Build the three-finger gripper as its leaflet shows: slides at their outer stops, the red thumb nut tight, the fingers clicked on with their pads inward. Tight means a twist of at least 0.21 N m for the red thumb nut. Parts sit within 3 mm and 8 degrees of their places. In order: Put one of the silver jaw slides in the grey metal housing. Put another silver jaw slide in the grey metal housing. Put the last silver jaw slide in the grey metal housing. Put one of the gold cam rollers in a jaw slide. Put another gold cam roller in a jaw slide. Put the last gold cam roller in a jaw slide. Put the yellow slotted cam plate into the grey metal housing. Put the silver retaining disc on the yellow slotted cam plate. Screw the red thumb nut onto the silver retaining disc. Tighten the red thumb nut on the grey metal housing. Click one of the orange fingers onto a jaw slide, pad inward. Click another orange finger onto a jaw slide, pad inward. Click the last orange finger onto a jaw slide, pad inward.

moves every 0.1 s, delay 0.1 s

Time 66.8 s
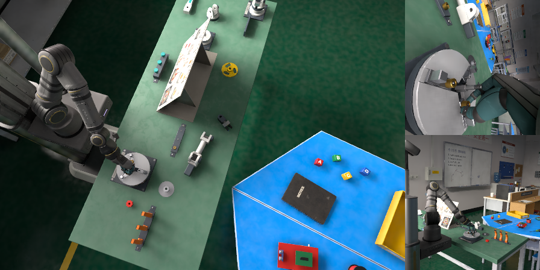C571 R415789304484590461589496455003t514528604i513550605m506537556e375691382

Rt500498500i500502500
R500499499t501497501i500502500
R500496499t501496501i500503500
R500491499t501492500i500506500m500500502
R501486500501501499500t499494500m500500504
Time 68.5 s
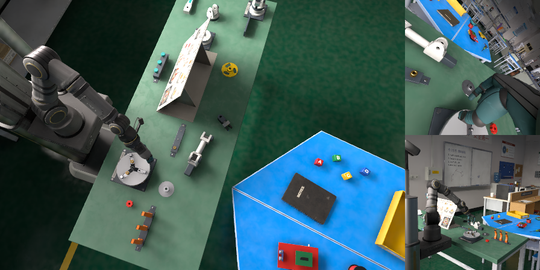C571 R442776319500600497563498423015t513520605i513559606m506537562e370686376

R540521526509514487500
R538522525508514487500
R533522522508515486500
R526521518508514486500
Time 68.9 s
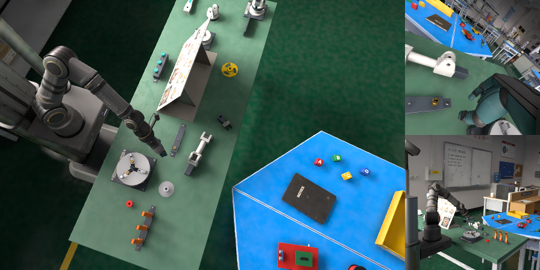C571 R456783329516598507548499413015t513520605i513559606m506537562e380693381

R518518512506513487500
R510515507505511489500
R504510503
R501505501
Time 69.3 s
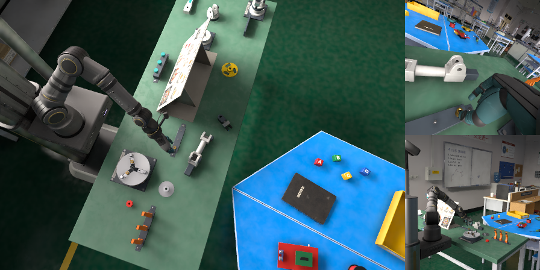C571 R465790334532594511533500406015t513520605i513559606m506537562e385701387

hold
R500500499500500499500
hold
hold
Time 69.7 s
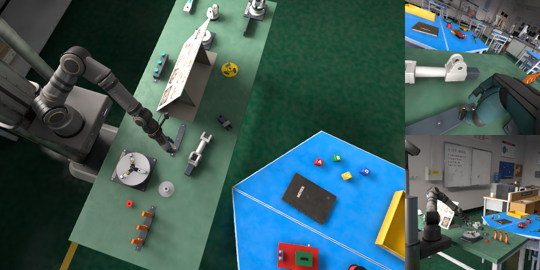C571 R465792334535593511531500405015t513520605i513559606m506537562e386702388

hold
R501508500t499504500i500496500
R501516500t499506500i500494500
R501518499i500494500
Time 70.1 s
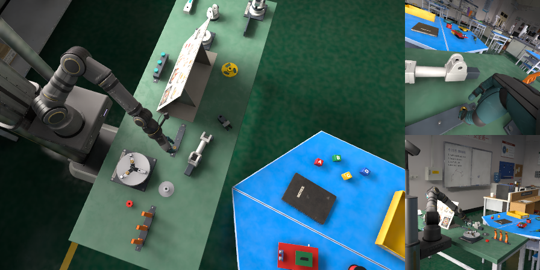C571 R465793335536593511531500405013t513521605i513557606m506537562e386702388

R500514499t500505500i500494500
Rt501505500i501494500
Rt500505500i501494500
Rt500502500i500497500
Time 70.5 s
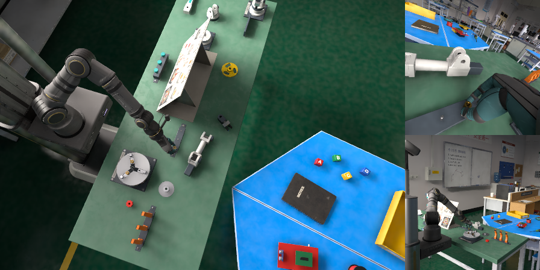C571 R465797335536593511531500405004t513527605i513551606m506537562e389705388

R500499499t500504498i501494498
R500493499t500506498i501493497m500500497
R498486498500501500500t501508498i502491498
R488477491500508500500
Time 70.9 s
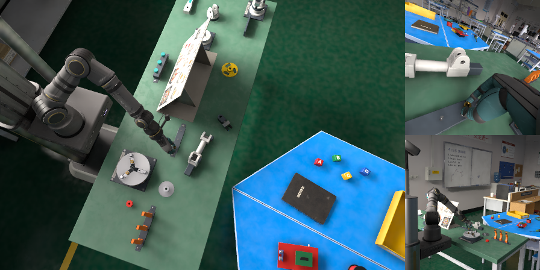C571 R465796334536593511531500405003t512527605i513549606m506537560e388705388

R476473483500515500500m500500497
R466472475500521500500i501492497
R460475471500523500500
R456479468500523500500
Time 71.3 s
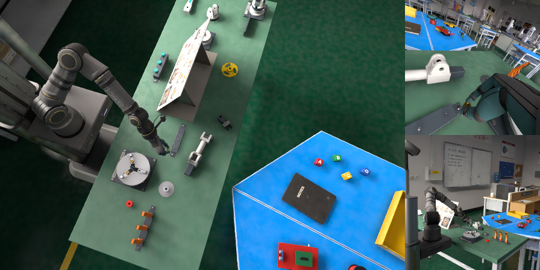C571 R457787329537593505514500401003t513527605i514549606m506537557e383702392

R455482466500523501500
R454486465500523501500e492499506
R454490466500524501500e497502505
R457497468500524500500
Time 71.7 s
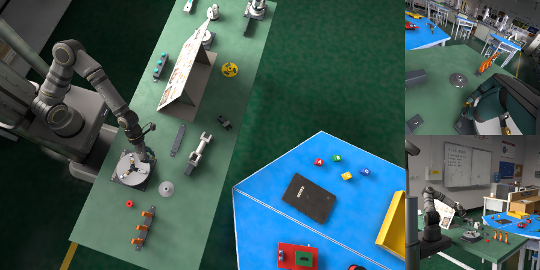C571 R441781317537593495487500401003t513527605i514549606m506537557e379701396

R462503472500523500500
R472509479500521500500
R481511485500517501500
R490508492499511501500
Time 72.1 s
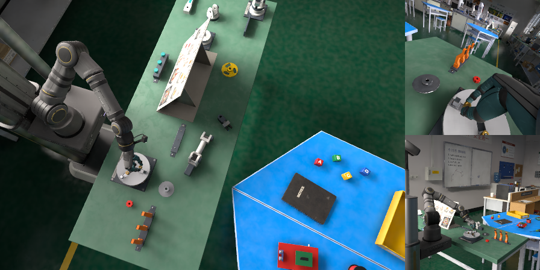C571 R429783308535593486461501408003t513527605i514549606m506537557e380704397

R495504496
hold
hold
hold
